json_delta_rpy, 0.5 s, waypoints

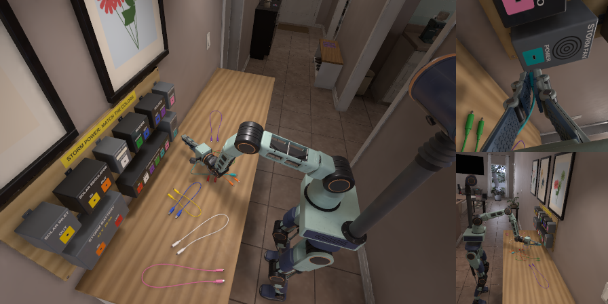R 731 -211 150, 85 -52 1, 0 2 100, 7. Base. Camera 335 625 992, 13 -69 -71, -97 -25 7

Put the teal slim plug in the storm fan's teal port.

{"arm": {"position": {"x": 1.8, "y": -1.5, "z": 0.1}, "rotation": {"roll": 0.4, "pitch": 0.2, "yaw": -0.1}, "grip": 0.00}, "base": {"forward": -0.5, "left": -0.1, "turn_left": 0.0}}
